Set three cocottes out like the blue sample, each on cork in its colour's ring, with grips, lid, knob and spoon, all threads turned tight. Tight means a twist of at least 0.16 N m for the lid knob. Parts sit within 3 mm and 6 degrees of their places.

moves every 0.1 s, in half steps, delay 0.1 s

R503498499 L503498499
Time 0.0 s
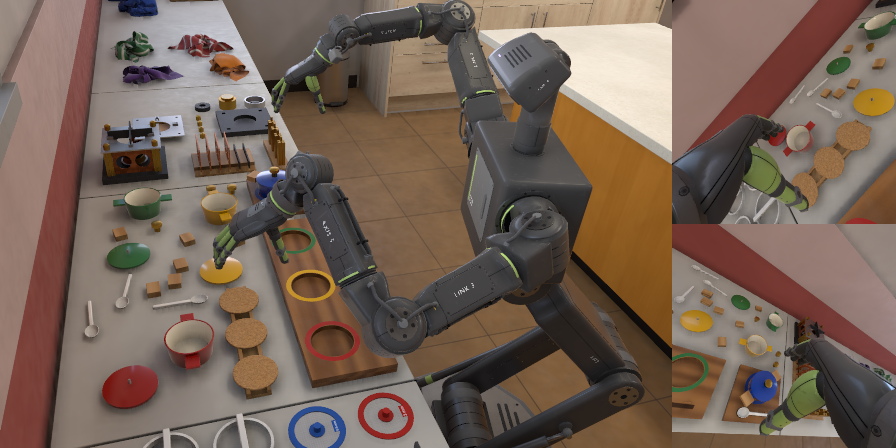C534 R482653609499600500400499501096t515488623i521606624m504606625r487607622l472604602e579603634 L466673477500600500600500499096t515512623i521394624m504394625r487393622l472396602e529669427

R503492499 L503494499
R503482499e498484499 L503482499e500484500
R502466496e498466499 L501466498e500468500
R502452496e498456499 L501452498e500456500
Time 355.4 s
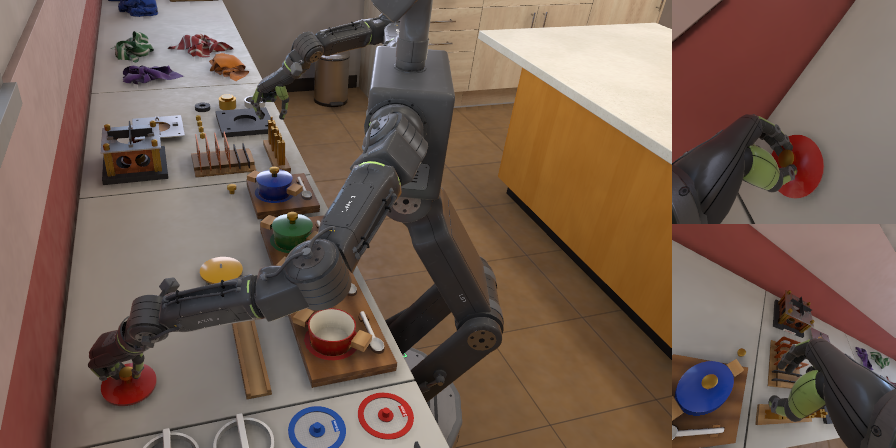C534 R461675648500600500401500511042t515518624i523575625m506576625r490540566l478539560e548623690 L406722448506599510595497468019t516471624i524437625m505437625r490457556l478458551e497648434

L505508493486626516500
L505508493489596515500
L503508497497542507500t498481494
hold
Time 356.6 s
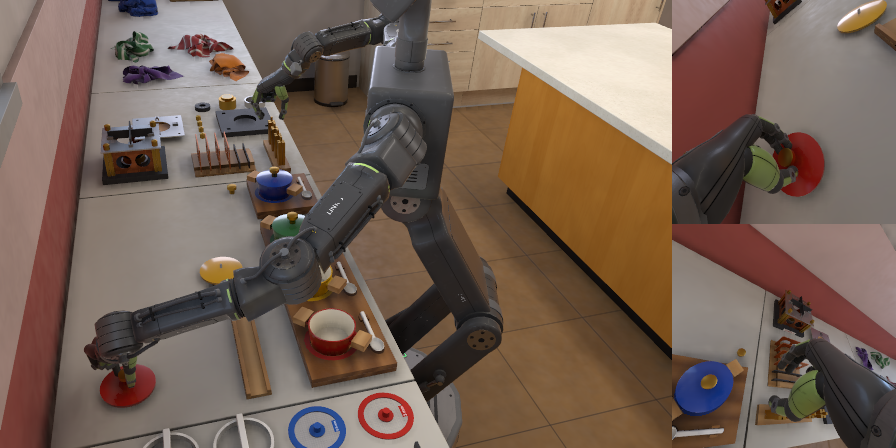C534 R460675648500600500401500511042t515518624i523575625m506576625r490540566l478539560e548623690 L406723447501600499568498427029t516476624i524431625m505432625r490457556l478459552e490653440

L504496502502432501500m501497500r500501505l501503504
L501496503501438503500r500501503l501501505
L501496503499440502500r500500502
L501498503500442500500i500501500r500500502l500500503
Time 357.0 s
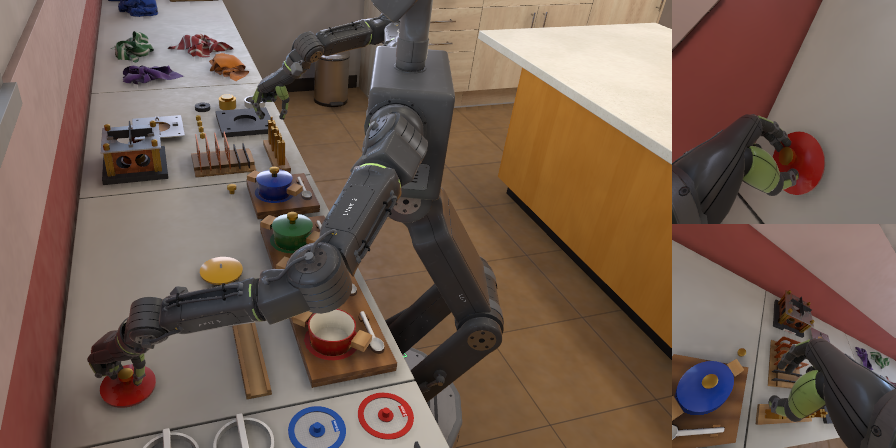C534 R461675648500600500401500511042t515518624i523575625m506576625r490540566l478539560e548623690 L407723447501600499594498467035t515478624i524428625m506428625r490459562l479461557e499648433

L501496503502444501500r500500502
L502496501502444501500r500500502l500500502e508504497
L502496501500440500500r500500502e509524504
L502498501500428500500
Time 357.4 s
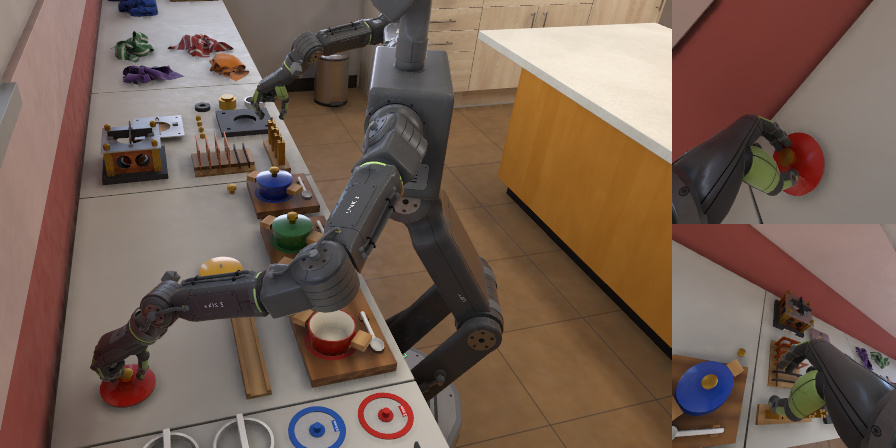C534 R461675648500600500401500511042t515518624i523575625m506576625r490540566l478539560e548623690 L407722447502600501600498503034t515478624i524429625m506428625r490459564l478461559e500647432

L498496499499416502500r500501501
L499494497497408501500
L501496498497400501500
L500496500499398502500
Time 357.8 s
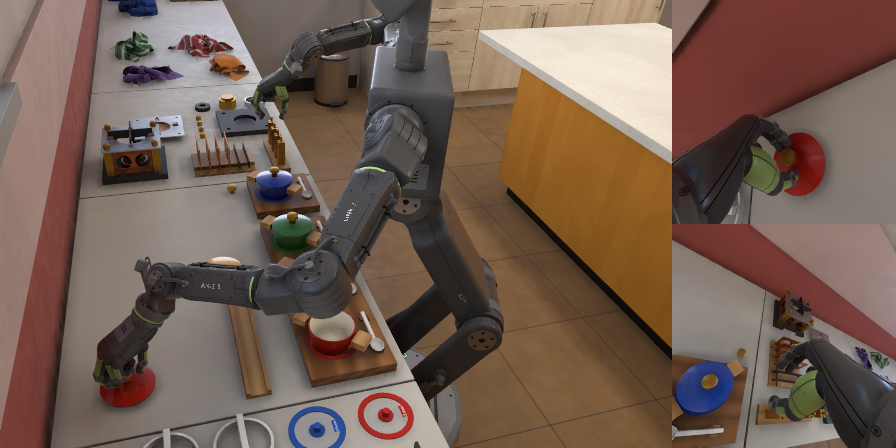C534 R461675648500600500401500511042t515518624i523575625m506576625r490540566l478539560e548623690 L407722447501600501579499562034t515478624i524429625m506428625r490460566l478461560e498654436

L500496500500396500500
L503496499498398499500
L504496502498402499500
L504498502498426499500
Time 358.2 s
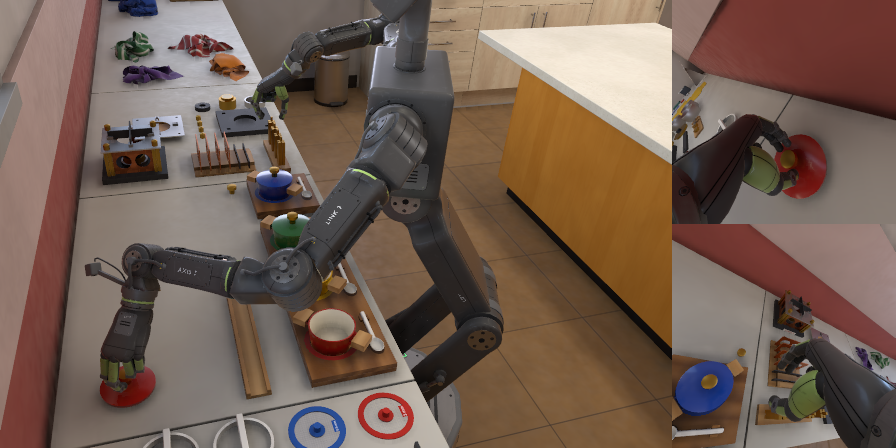C534 R460675648500600500401500511042t515518624i523575625m506576625r490540566l478539560e548623690 L406722447499600501505499600034t515478624i524429625m506428625r490460566l478461560e483665453

L502498501501458498500
L503498499501482498500
hold
hold
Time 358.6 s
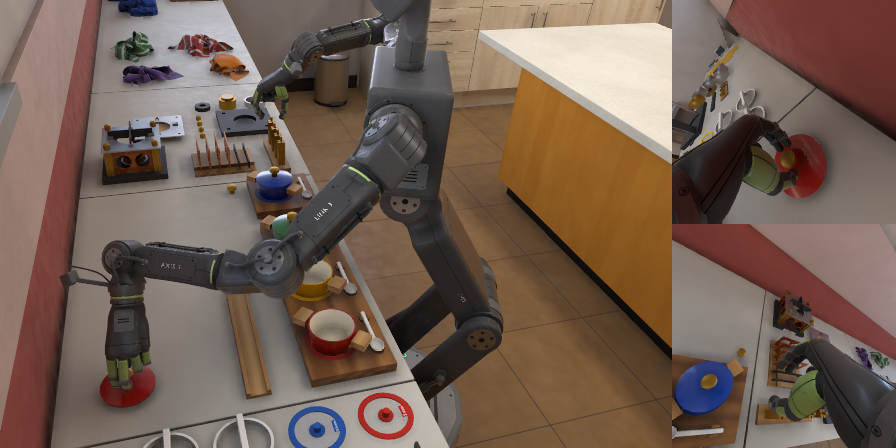C534 R461675648500600500401500511042t515518624i523575625m506576625r490540566l478539560e548623690 L407722447500600501485499599034t515478624i524429625m506428625r490460566l478461560e479665458

hold
Lt500496500i500504500m500505500
L497496501t500488500i500511500m500512500
L495494502t500499500i499501500m500501500
Lt500494498i499502499m500502498r500500499l500500499
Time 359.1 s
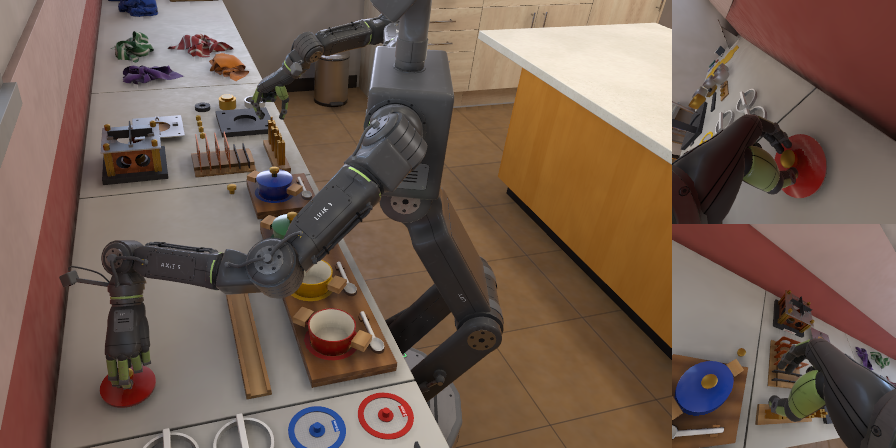C534 R461675648500600500401500511042t515518624i523575625m506576625r490540566l478539560e548623690 L406722447500600501485499599025t515474624i524434625m506434626r490460566l478461560e478665458

L500498500t501487496i499504498m500505497r500500497l501500497
L502502501t502479494i499510497m500510496
L502504501500502500500t502481495r500500497l501499497
L501506498500514500500m499510497r500500497
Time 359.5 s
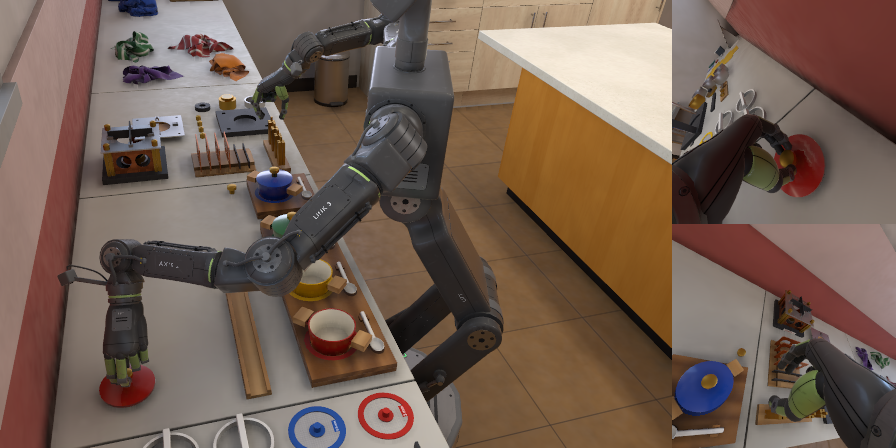C534 R461675648500600500401500511042t515518624i523575625m506576625r490540566l478539560e548623690 L405721448500600501486499599020t515471624i524436624m506434624r490460563l479461557e478665459

L501508498500530500500t502483495r500500497l500500498
L503506499500550500500r500500497l500500498
L503506497502566501500i499508498l500500498
L503508497503572499500r500499497l500499498
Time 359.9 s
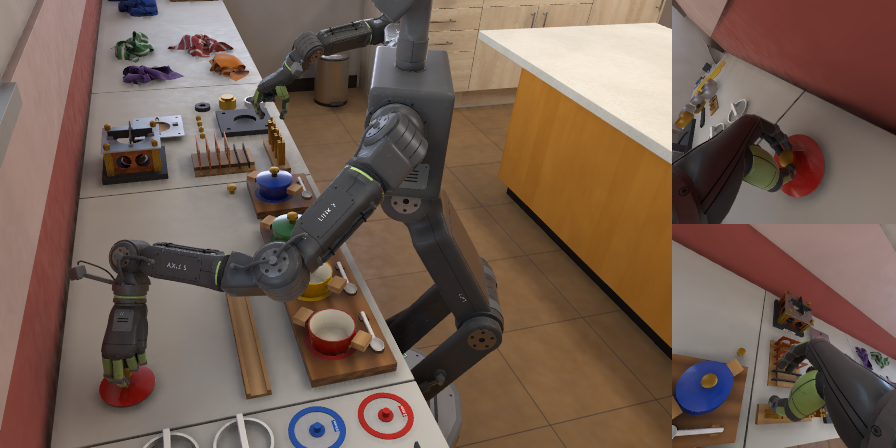C534 R461675649500600500401500511042t515518624i523575625m506576625r490540566l478539560e548623690 L406722448500600500513500599019t516470624i524436624m505435624r490460559l479460554e485664451

L503508497501574498500
L505506498500574500500t500482494m501508497l500499498
L505506498500572500500t499482494r499499499
L503508497501562498500
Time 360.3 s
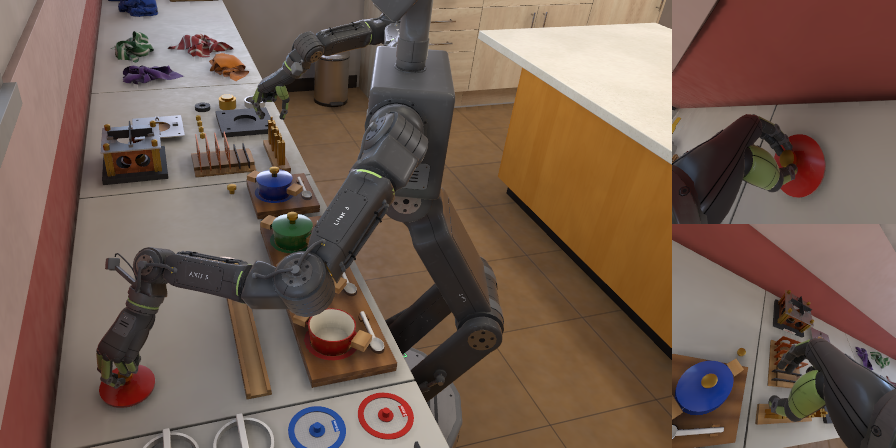C534 R461675649500600500401500511042t515518624i523575625m506576625r490540566l478539560e548623690 L406721448500600501563500578019t517471624i524436625m506436624r490459557l478459552e495660441

L503508497501554498500
L505506498500550500500r500498499
L503506499500548500500
L503508499501546498500
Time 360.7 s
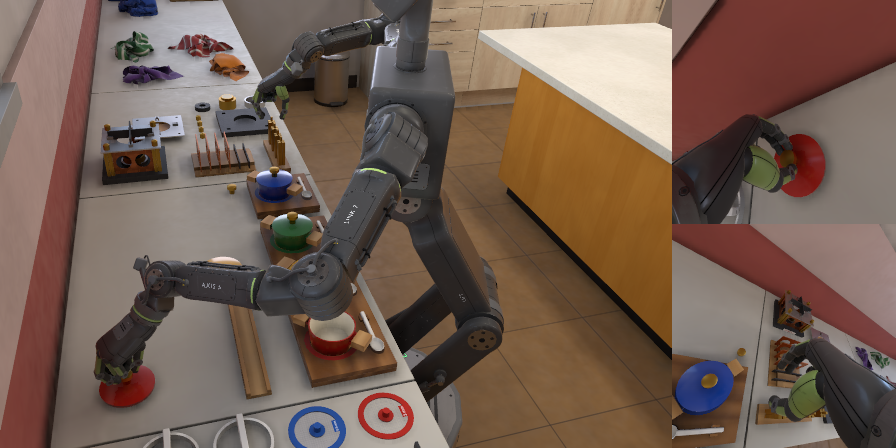C534 R461675649500600500401500511042t515518624i523575625m506576625r490540566l478539560e548623690 L406721448500600501586500551019t517471624i524437625m506436624r490458556l478459551e499656437

L505508498501546498500
L505508498500548500500
L503508499500548500500
L503508499501548498500
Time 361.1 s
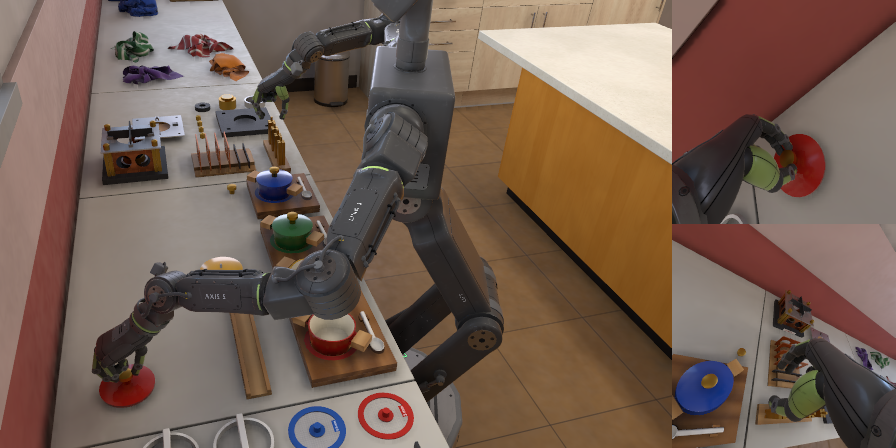C534 R461675649500600500401500511042t515518624i523575625m506576625r490540566l478539560e548623690 L406721448500600500598500519019t516471624i524437625m506436624r490457556l478459551e501653434

L503508499501546498500
L503508499500546500500
L504506500500546500500
L504506500501536498500t496482494m500507498
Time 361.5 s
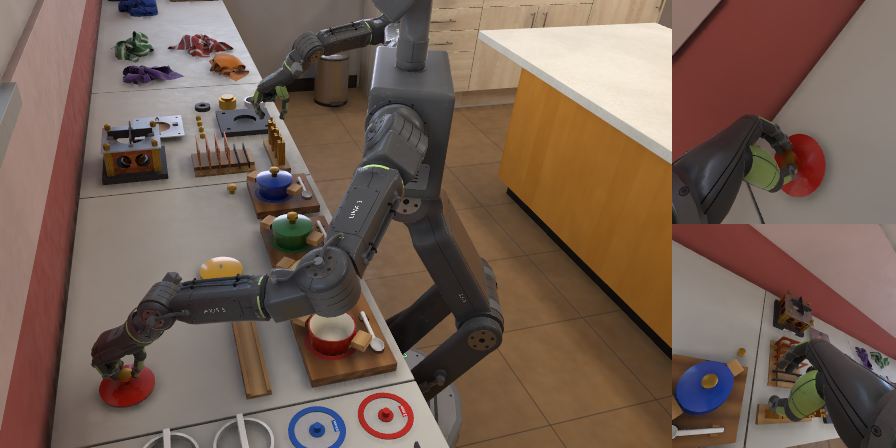C534 R461675648500600500401500511042t515518624i523575625m506576625r490540566l478539560e548623690 L406721447500600500599500485019t518471624i524436625m506436624r490457556l478459551e501651433

L502508501501526498500
L504508502500520500500
L503498499500494500500t494482494m500506498
hold
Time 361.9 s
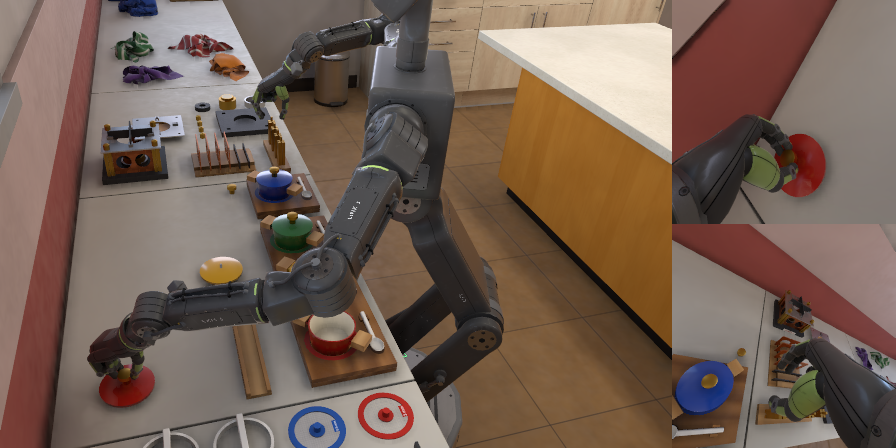C534 R461675648500600500401500511042t515518624i523575625m506576625r490540566l478539560e548623690 L406721447500600500594500466019t518470624i524436625m506436624r490457556l478459551e500652434

hold
hold
L502500501t498483495m500509497
L502502501t500476491i498511496m500513495
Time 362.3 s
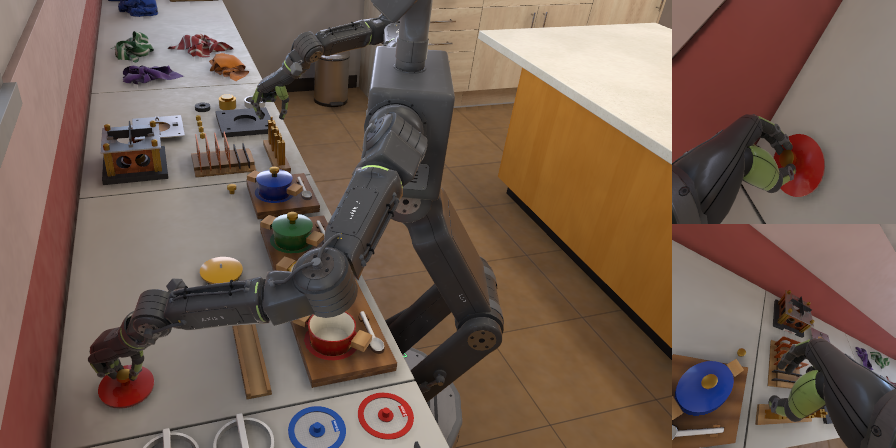C534 R461675648500600500401500511042t515518624i523575625m506576625r490540566l478539560e548623690 L406721447501600501596500471020t515470623i524436625m506435625r490457556l478459551e500651434

L502508501500504500500t501469488i498515495m499516494
L502512501t501469487
L502514501501506498500t501468486
L503516499501506498500i497514495m500515494
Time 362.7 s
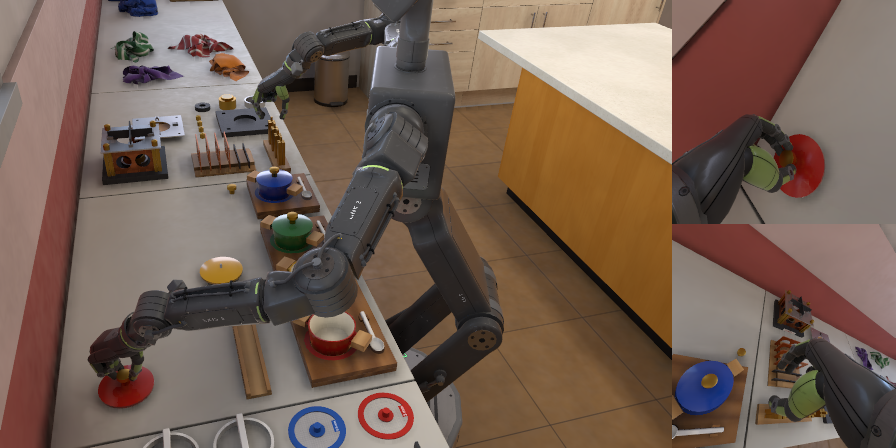C534 R461675649500600500401500511042t515518624i523575625m506576625r490540566l478539560e548623690 L406722447500600501595500469018t515470623i524438624m506436624r490457556l478459551e500652434

L502516501501506498500
L502518501499510497500
L502518501499518497500
L504516502501522498500
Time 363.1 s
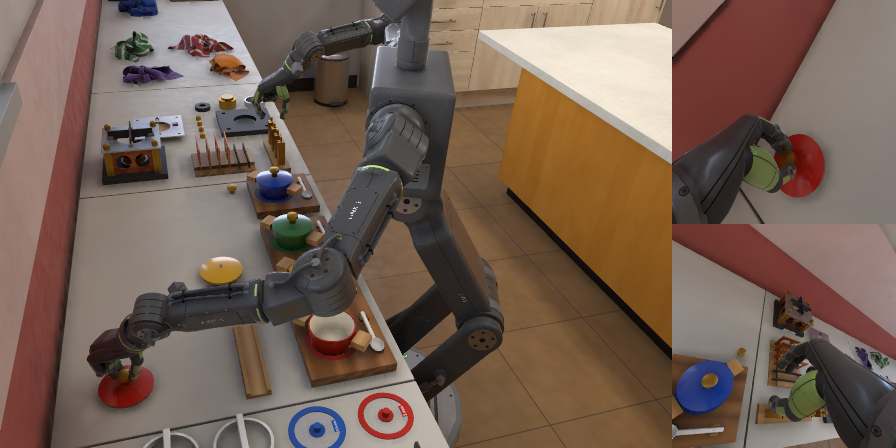C534 R461675649500600500401500511042t515518624i523575625m506576625r490540566l478539560e548623690 L406722447500600500593500464018t516470623i524437624m506436624r490457556l478459551e499653435

L504516502501520498500
L504516502499514497500
L504516502499512497500
L504518502501512498500
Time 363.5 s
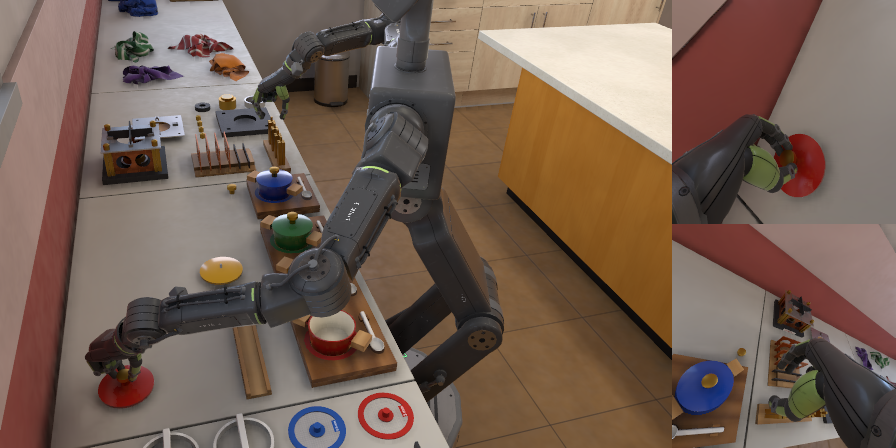C534 R461675649500600500401500511042t515518624i523575625m506576625r490540566l478539560e548623690 L406722447500600500588500452018t517470623i524437625m506437624r490457556l478459551e497654436

L504516502501512498500
L504516502499512497500
L504518502499512497500
L504516502501512498500t496468487
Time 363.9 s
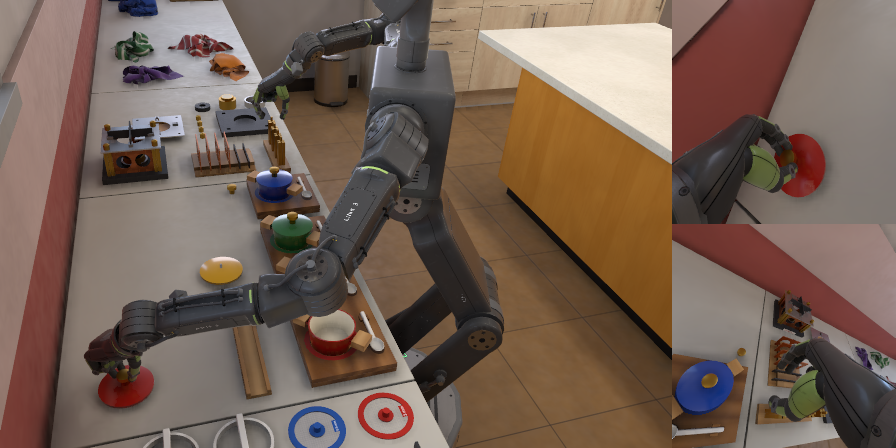C534 R461675649500600500401500511042t515518624i523575625m506576625r490540566l478539560e548623690 L405722447500600500585500447018t518470623i524437625m506437624r490457556l478459551e496655437

L505516504501512498500
L505516504501512498500
L499500497500496500500
hold
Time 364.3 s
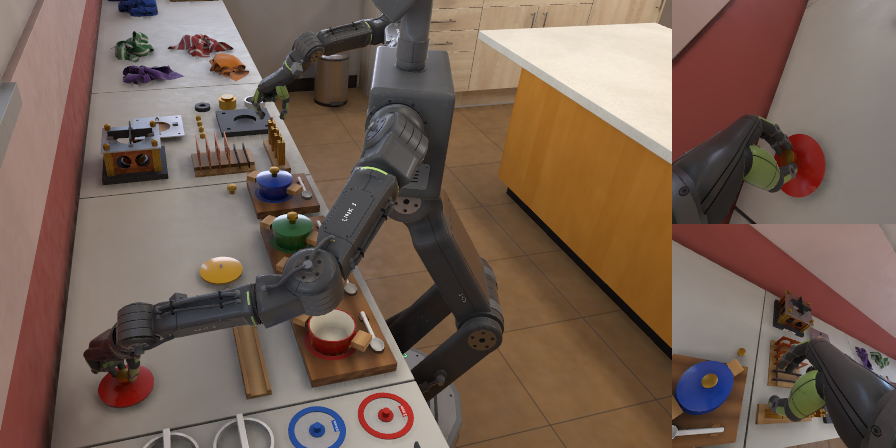C534 R461675649500600500401500511042t515518624i523575625m506576625r490540566l478539560e548623690 L405722447500600501582500442018t518470624i524437625m506437624r490457556l478459551e495655438

hold
hold
hold
L502504501500502500500
L502510501500504500500
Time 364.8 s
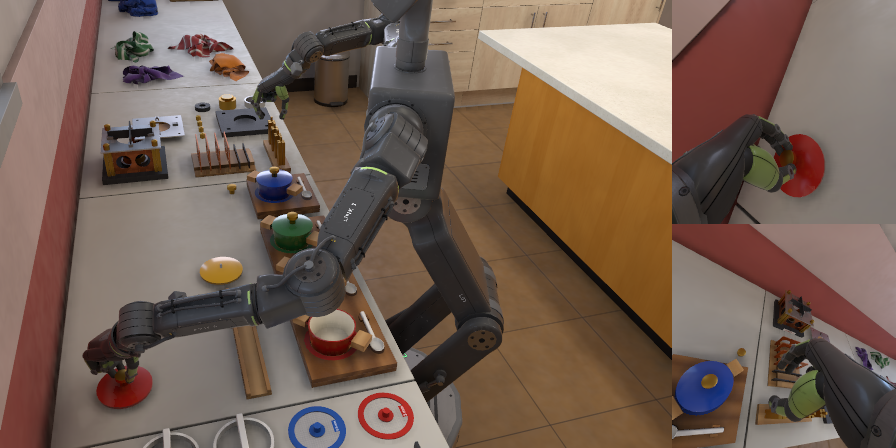C534 R461675648500600500401500511042t515518624i523575625m506576625r490540566l478539560e548623690 L405721447500600501583500445018t515470624i524437625m506436625r490457556l478459551e496655437

L502512501500506500500
L503514499501506498500
L503516499501506498500
L502516501499506497500
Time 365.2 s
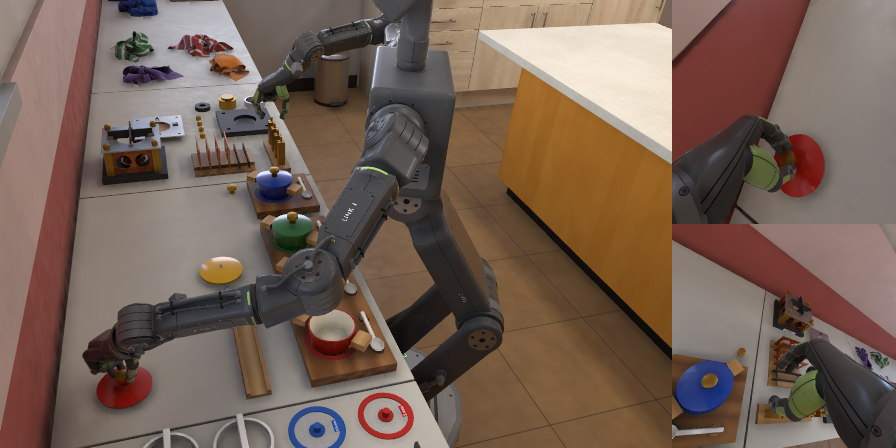C534 R461675649500600500401500511042t515518624i523575625m506576625r490540566l478539560e548623690 L405722447500600501582501443018t515470624i524437625m506436625r490457556l478459551e495656438

L502518501499510497500
L503516499501516498500
L503516499500520500500
L502516501500522500500
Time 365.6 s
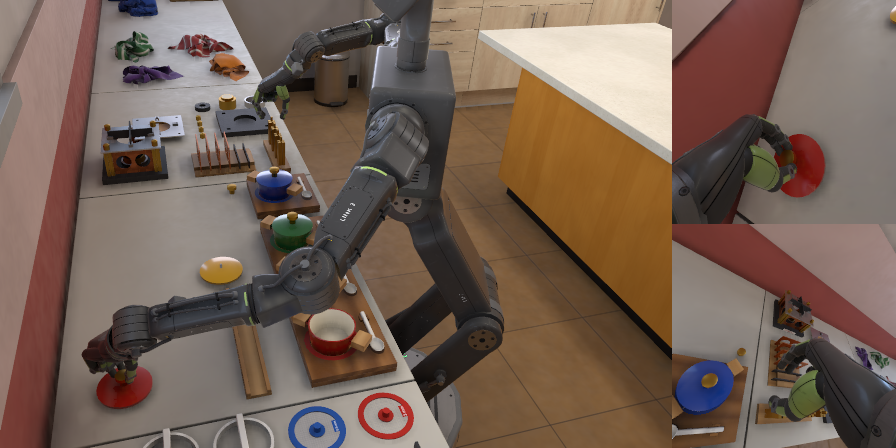C534 R461675649500600500401500511042t515518624i523575625m506576625r490540566l478539560e548623690 L405722447499600501576501435018t517470624i524437625m506437624r490457556l478459551e493656440

L504516502499520497500t496468486m500514494
L504516502499516497500
L504516500501512498500
L504516500501508498500
